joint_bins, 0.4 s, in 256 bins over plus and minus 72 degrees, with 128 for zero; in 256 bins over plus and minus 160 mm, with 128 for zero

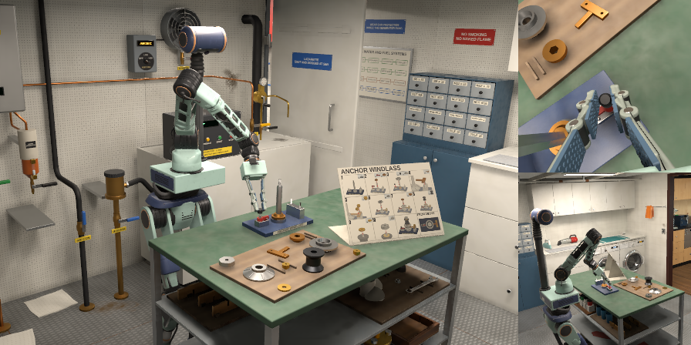R joints 38 42 70 140 74 -62 131, 471 52 963, 56 -23 -80, -39 -92 -1, 19. Torso joints 393. Base. Camera 1873 -1194 1640, -72 64 -28, 66 75 3

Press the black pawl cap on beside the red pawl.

126 130 125 128 125 127 131 0 128 128 128 128
